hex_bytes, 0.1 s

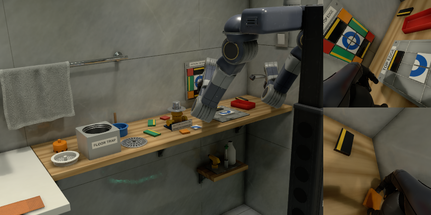R 608 551 1921, 17 99 -2, 12 0 99, 21, tips 15 22 125, 15 71 125, 6 44 69, -10 40 61, -21 40 55. L 214 486 1717, -14 99 1, 0 1 -100, 31, tips 15 -15 125, 15 -78 126, 6 -44 74, -10 -41 64, -21 -39 58. Base. Camera 1400, -1 29 96, 100 5 0

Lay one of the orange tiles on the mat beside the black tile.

8B87B376A7F07F3781EFA8017EC8077FD81880C8008007F380080080080080080078A90F80A83B7A595AACE8008008008008008008008008008008008007F87FE80F800800800
